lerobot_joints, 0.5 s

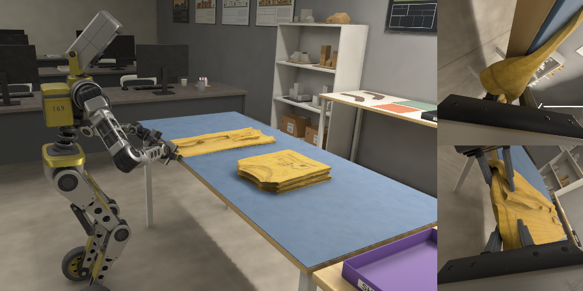R joints 18 51 -54 112 -146 16 -54, 444 -96 -1, 62 67 -42, 56 0 83, 31. L joints 9 26 -42 110 -156 33 115, 443 0 -1, 63 -65 -42, 56 1 83, 33. Torso joints 380. Base. Camera -175 -1730 646, 45 83 -32, 89 -46 3
{"right_j1.pos": 18.4, "right_j2.pos": 50.9, "right_j3.pos": -53.8, "right_j4.pos": 111.6, "right_j5.pos": -146.0, "right_j6.pos": 15.9, "right_j7.pos": -54.4, "right_grip.pos": 28, "left_j1.pos": 9.2, "left_j2.pos": 25.6, "left_j3.pos": -42.4, "left_j4.pos": 109.8, "left_j5.pos": -155.8, "left_j6.pos": 33.2, "left_j7.pos": 115.4, "left_grip.pos": 30, "t1.pos": 379.5, "forward.pos": 0.0, "left.pos": 0.0, "turn_left.pos": 0.0}

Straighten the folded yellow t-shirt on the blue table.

{"right_j1.pos": 17.8, "right_j2.pos": 51.6, "right_j3.pos": -53.2, "right_j4.pos": 113.2, "right_j5.pos": -146.1, "right_j6.pos": 17.4, "right_j7.pos": -53.8, "right_grip.pos": 17, "left_j1.pos": 8.5, "left_j2.pos": 25.4, "left_j3.pos": -41.9, "left_j4.pos": 111.6, "left_j5.pos": -156.3, "left_j6.pos": 35.2, "left_j7.pos": 115.9, "left_grip.pos": 17, "t1.pos": 379.2, "forward.pos": 0.0, "left.pos": 0.0, "turn_left.pos": 0.0}
